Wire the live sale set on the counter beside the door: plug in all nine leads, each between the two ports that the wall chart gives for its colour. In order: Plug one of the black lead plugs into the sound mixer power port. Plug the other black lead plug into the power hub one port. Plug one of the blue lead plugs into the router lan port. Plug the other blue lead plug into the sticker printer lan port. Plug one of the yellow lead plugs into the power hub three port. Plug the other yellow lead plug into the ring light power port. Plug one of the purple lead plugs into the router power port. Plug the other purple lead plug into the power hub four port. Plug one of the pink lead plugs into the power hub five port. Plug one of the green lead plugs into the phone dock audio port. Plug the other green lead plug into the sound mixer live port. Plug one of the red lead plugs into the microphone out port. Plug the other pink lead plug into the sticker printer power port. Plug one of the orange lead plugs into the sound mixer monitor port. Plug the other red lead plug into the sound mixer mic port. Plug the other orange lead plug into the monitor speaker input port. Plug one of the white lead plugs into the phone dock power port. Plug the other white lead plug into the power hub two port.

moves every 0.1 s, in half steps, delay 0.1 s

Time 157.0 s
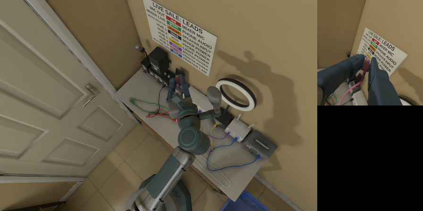C567 R498652339486521597598489516015e451672208

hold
R475520504495496504500
R449548513493490507500
R427576517486486510500
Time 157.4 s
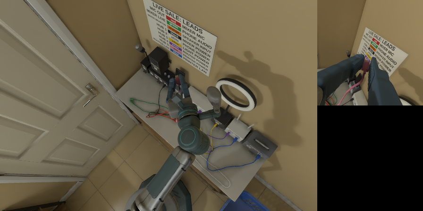C567 R497654339485522596598490517015e451672208

R424594513482486513500
R448612499478490514500
R481620481478498516500
R520616461478508516500
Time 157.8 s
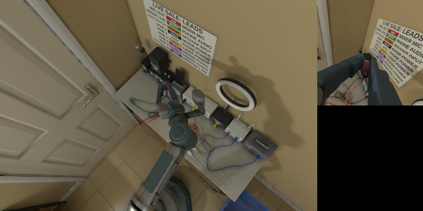C567 R483673342475531592597501526015e448672205

R549606449481518514500
R572596441484532508500
R582588437488544503500
R581580435492552500500
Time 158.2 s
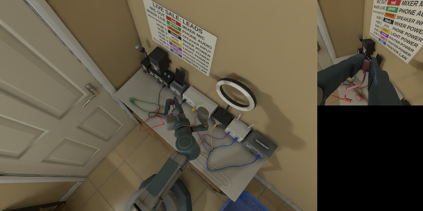C567 R492696333483539590598514513015e445672200

R580576437495554497500
R574570441496552495500
R569564444496548493500
R560560451495544491500
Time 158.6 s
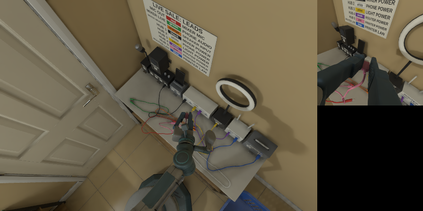C567 R508713321515542589596514477015e437673192

R553560456496542491500
R548560463495538489500
R541562468494536489500
R536566478493532488500
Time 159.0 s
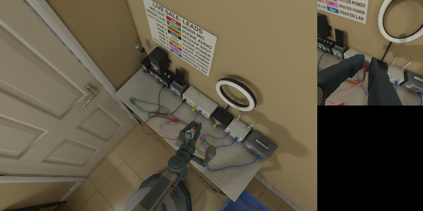C567 R520726312543543580586507450015e435673189

R531568484491528486500
R523572493493524485500
R517574502493520485500
R511576514495516484500
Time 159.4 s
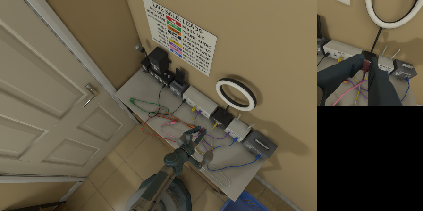C567 R526740309562542566574497433015e441672194

R505578524498510484500
R499580534503504483500
R495582545507498484500
R492586559513492486500
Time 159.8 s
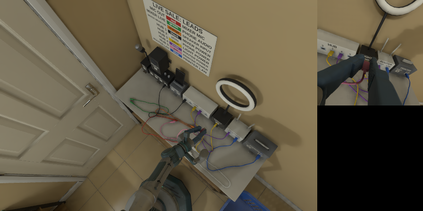C567 R528757314572535560567488427015e450672211

R491586573514486488500
R499582579515486494500
R510576579510490498500
R522558562
